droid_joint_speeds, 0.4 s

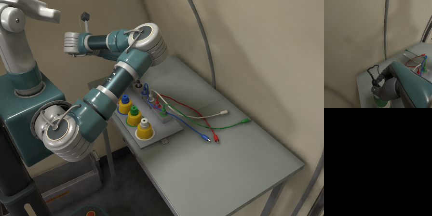R joints 113 -5 -98 111 -125 109 3, 477 177 188, 68 42 -60, 56 -83 6, 0, tips 17 36 125, 15 59 126, 7 44 64, -9 41 58, -20 38 54. Torso joints 629. Base. Camera -93 -688 794, 50 55 -67, 74 -67 0

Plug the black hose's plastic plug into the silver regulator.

[0.02, 0.01, 0.03, 0.00, 0.02, 0.00, -0.02, 1.00, 0.000, 0.000, 0.000, 0.000, 0.000, 0.000, 0.000, 0.000, 0.000, 0.000, 0.000, 0.000, 0.000, 0.000, 0.000, 0.000, 0.000, 0.000, 0.000]
